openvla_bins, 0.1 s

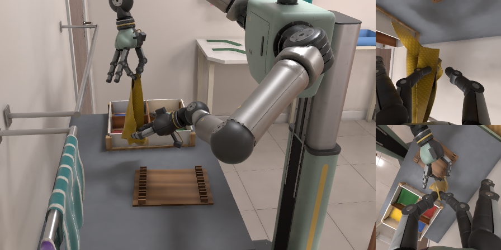R -172 -167 1313, 16 96 24, -72 28 -63, 0, tips 0 -9 145, 23 89 140, 0 5 148, -23 89 140. L -166 24 1355, -84 26 48, -36 40 -84, 27, tips 0 23 145, 23 -102 129, 0 -21 147, -23 -103 129. Base. Camera 800, 3 -90 -44

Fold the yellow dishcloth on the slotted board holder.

128 128 128 128 128 128 0 128 128 128 128 128 128 128 128 128 128 128 128 126 129 127 128 128 128 56 128 128 128 128 128 128 128 128 128 128 128 128 128 128 128
